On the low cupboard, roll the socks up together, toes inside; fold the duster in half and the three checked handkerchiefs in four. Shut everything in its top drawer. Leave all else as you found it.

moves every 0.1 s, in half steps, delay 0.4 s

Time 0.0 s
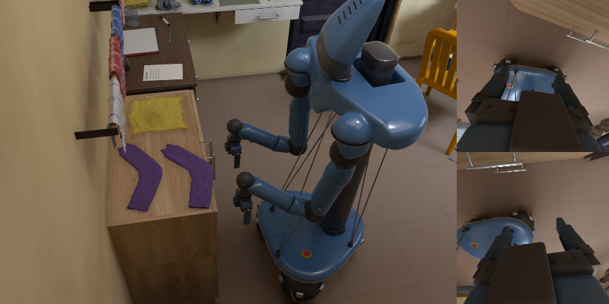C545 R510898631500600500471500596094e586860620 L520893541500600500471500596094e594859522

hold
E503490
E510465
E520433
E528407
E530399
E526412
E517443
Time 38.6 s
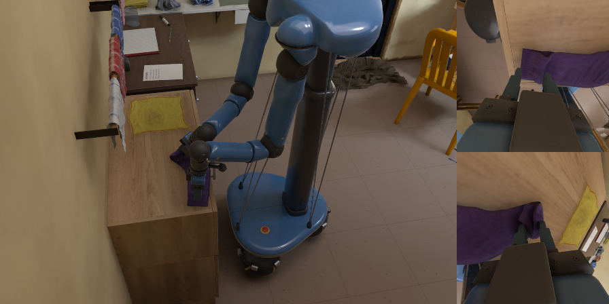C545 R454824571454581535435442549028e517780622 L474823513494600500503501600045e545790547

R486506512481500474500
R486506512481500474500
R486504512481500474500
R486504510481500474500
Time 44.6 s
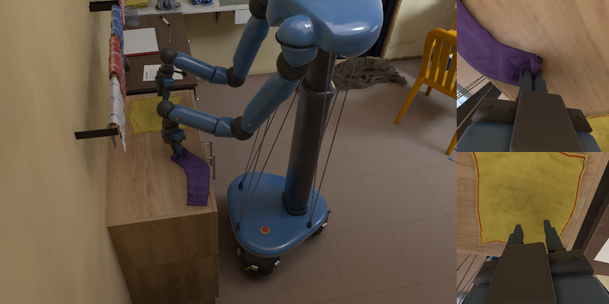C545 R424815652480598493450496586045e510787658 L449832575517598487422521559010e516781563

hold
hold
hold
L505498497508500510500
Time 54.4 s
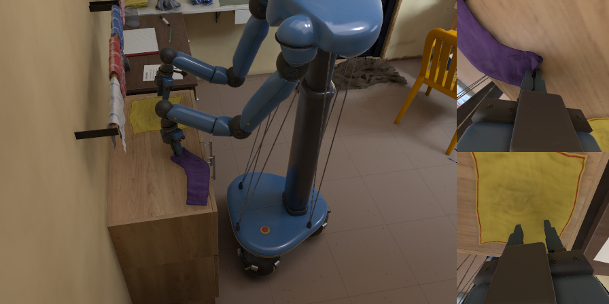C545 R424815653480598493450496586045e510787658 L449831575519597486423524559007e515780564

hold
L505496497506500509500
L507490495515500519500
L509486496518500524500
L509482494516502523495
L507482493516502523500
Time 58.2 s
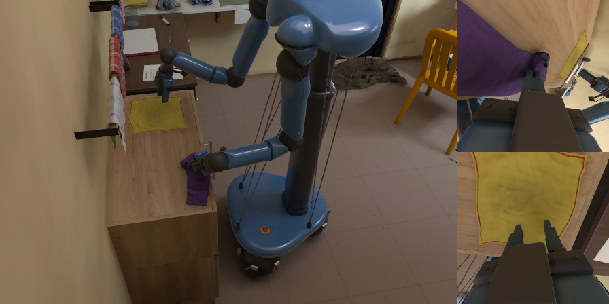C545 R424815652480598493450496586045e510787658 L466827558456567560460426554003e564790557

hold
L505500495
L510500488
L514500482
L514500480
L516496479
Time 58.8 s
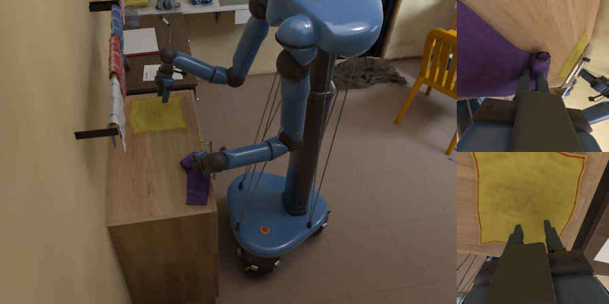C545 R424815652480598493450496586045e510787658 L466827558456567560460426554016e564790557

L516490479
L513480484
L508470491496500499529
L496468499487502491500
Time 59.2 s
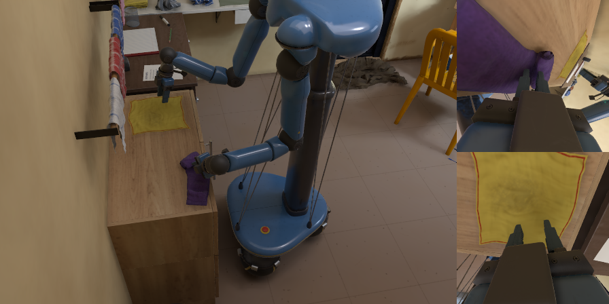C545 R424815652480598493450496586045e510787658 L469827554456567560460426554016e565790558

L486472508481504484500
L482478509477504483500
L484484511475502483500
L488488512475502483500
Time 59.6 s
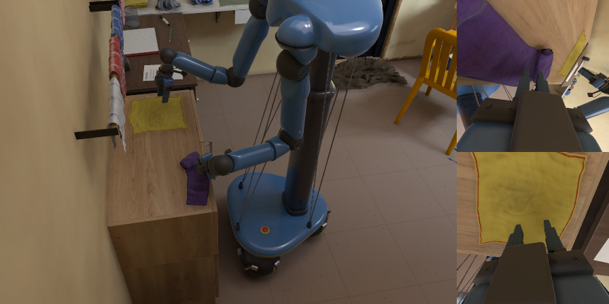C545 R424815652480598493450496586045e510787658 L472824551456567560460426554016e565790559

L490494512475502483500
L489500514474502485500
L489502516474502489500
L489504516473502491500
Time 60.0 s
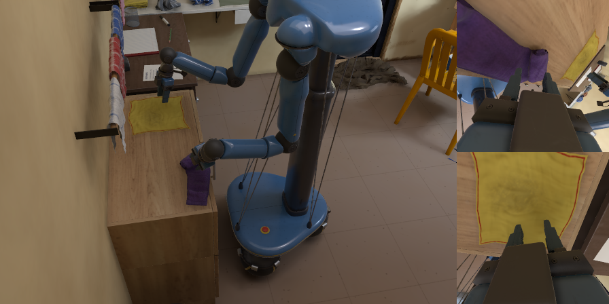C545 R424815652480598493450496586045e510787658 L468818553467582547453442567045e560790555

L489504516473502491500
L492504519476500489500
L492504519478500490500
L492506521478500490500
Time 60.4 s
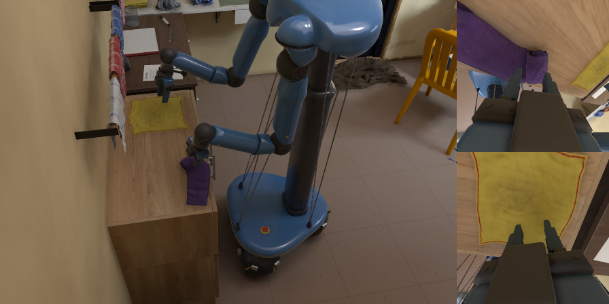C545 R424815652480598493450496586045e510787658 L466818556477593530449463577045e553791553

L494506521478500490500
L497504514
L499500504496500499500
hold
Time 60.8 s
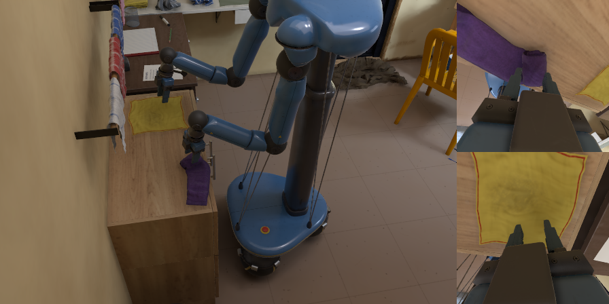C545 R424815652480598493450496586045e510787658 L464819560485598511447482583045e547790553

hold
hold
hold
L490502508496494499503
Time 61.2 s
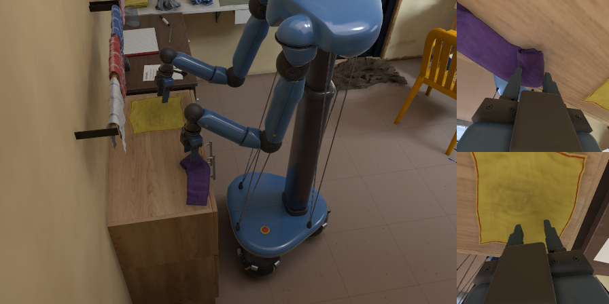C545 R423815653480598493450496586045e510787658 L463820563489599500446494584045e544790554

L481506515494486497500
L481510517493482493500
L485512513492482490500
L492514509492484490500
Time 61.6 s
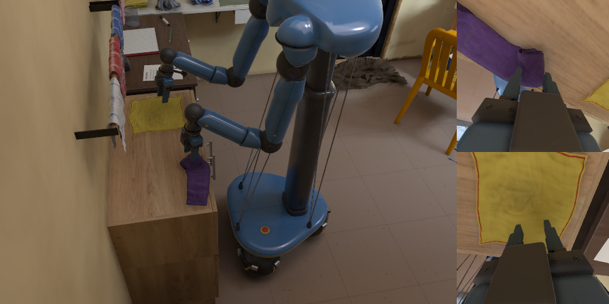C545 R424815652480598493450496586045e510787658 L463820562489599500447494584045e544790554

L497518504494488491500
L500524502497494493500
L502530500499498494500
L504528499499500494500
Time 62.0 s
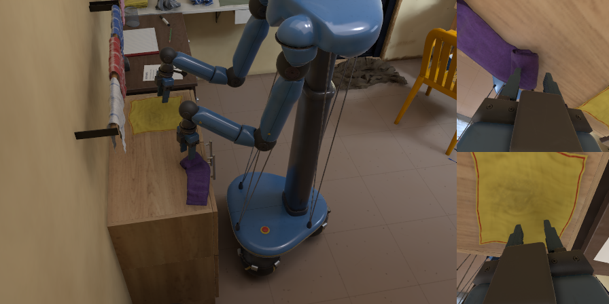C545 R424815652480598493450496586045e510787658 L460822565493600495438500578048e537789556

L502522498499500494500
L502518500498500487500
L504514501497500485500
L504510499498500489500
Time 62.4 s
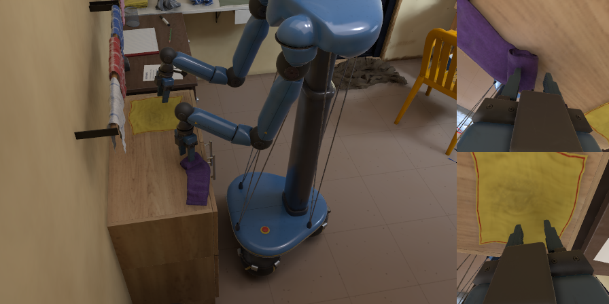C545 R424815652480598493450496586045e510787658 L459826566500600491432507573048e535788557

hold
L504506499500500500493
hold
hold
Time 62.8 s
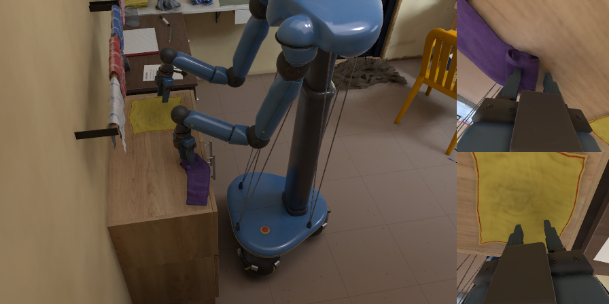C545 R424815653480598493450496586045e510787658 L459831566509599489433514573048e531787558

hold
L502506500502500500492
L505506497
L505506495500500500490
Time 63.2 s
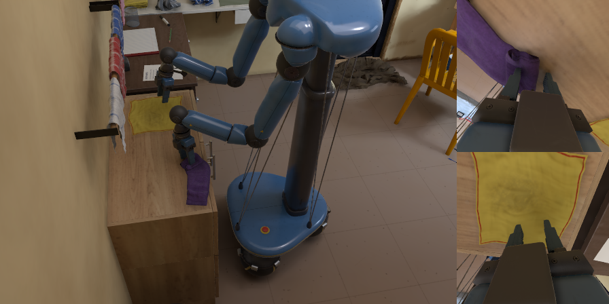C545 R424815653480598493450496586045e510787658 L460831566511599488434516573045e530787558

L505506495500500500490
L505506495502500500493
L507506493
L507506495500500500490
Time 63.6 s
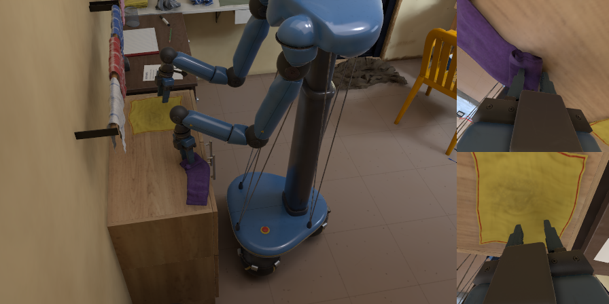C545 R424815652480598493450496586045e510787658 L460831566511599488434516573035e531787558

L507506493500500500490
L505506493502500500493
L505506493502500500494
L507506495500500500495
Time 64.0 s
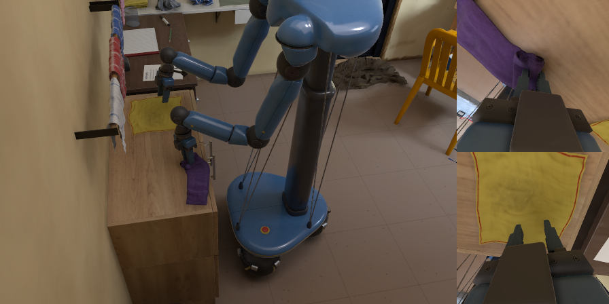C545 R424815653480598493450496586045e510787658 L461831564511599488434517573020e532787557

L505506497500500500495
L505506497500500500495
hold
hold
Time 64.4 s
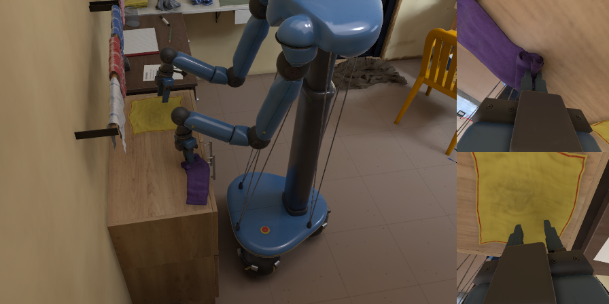C545 R424815653480598493450496586045e510787658 L462830563511599488434516573009e533787557

L502506498
hold
hold
hold
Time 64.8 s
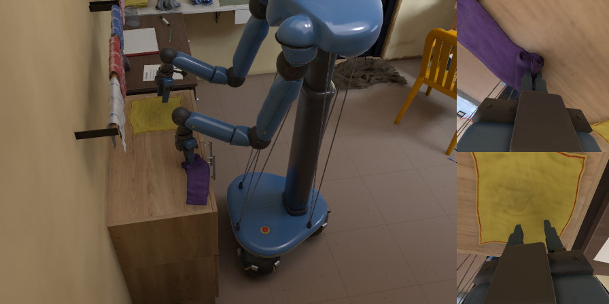C545 R424815653480598493450496586045e510787658 L462830563511599488434516573009e533788557

hold
L505498495508500510500
L508488489517502517500
L510482488521502520500
L510480490521502518500
L508480491521506516500
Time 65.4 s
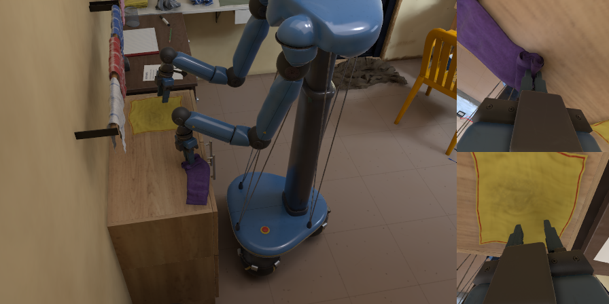C545 R424815653480598493450496586045e510787658 L462830563511599488434516573009e533788557

R500500500 L506480491521510516500
L504480489521512516500
L504480489521512516500
L504484489521512516500
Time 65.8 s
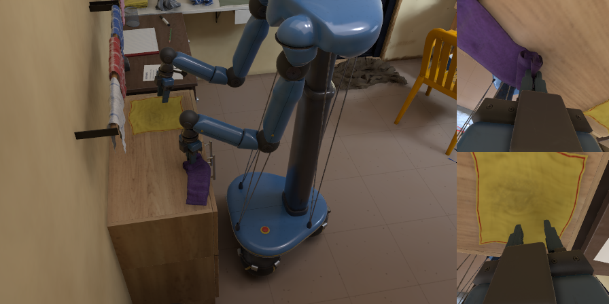C545 R424815652480598493450496586045e510787658 L464827561498600502434497575008e542790554

L505486487521512516500
L507490487522512514500
L507494487520514512500
L507498483518518512500
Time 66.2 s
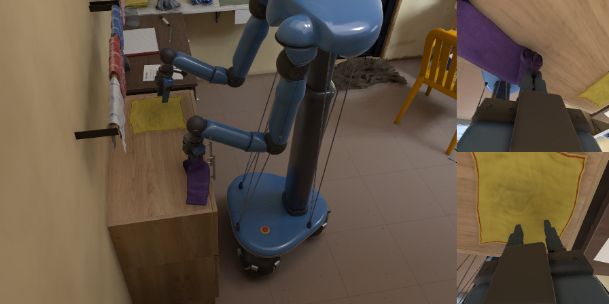C545 R424815652480598493450496586045e510787658 L465823559486597520442476578008e549790553

L506500481518520512500
L506502479518520512500
L508502479516520513500
L508502479514520513500
